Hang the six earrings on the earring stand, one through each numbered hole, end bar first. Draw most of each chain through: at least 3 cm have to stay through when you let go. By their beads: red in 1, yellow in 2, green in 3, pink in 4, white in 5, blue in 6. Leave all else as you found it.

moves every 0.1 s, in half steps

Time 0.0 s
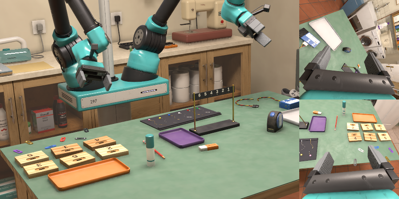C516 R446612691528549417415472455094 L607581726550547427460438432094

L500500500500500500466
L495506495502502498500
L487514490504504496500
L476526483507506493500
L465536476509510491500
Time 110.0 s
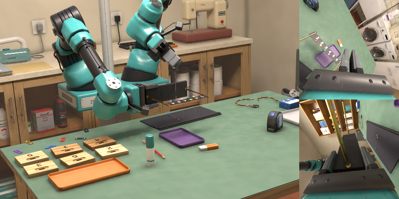C516 R500620680585501552499600500060 L519589655560556443469450419007

hold
L506500501
L510502503
L508502503
hold
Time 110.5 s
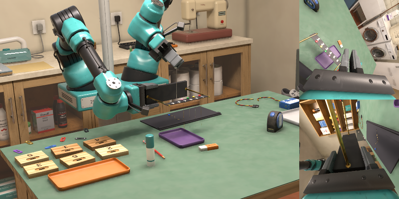C516 R500620680585501552499600500060 L521589655560556443469450419007

hold
L498502500
hold
hold
hold
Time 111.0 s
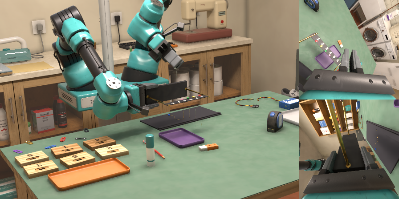C516 R500620680585501552499600500060 L521589655560556443469450419007

hold
hold
hold
hold
L500508500
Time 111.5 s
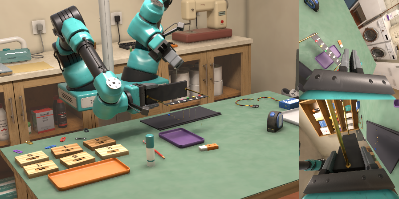C516 R500620680585501552499600500060 L521589655560556443469450419007

L500514500
L500516500
L500516500
L500524500
L500530500
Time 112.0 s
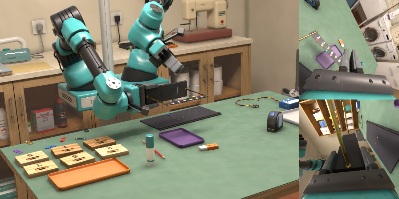C516 R500620680585501552499600500060 L520595655560556443469450419007

L500534500500500502500
L500536500
L500534500
L500526500
L500514500
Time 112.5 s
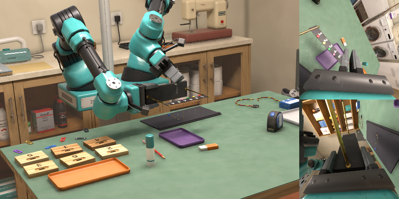C516 R500620680585501552499600500060 L520603655559556443469450419007

hold
hold
hold
hold
hold
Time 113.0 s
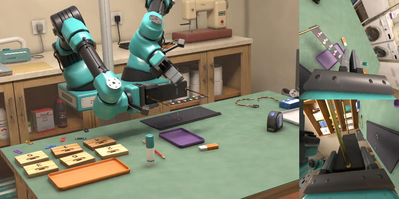C516 R500620680585501552499600500060 L520603655559556443469450419007

hold
hold
hold
hold
L500504500502504498500
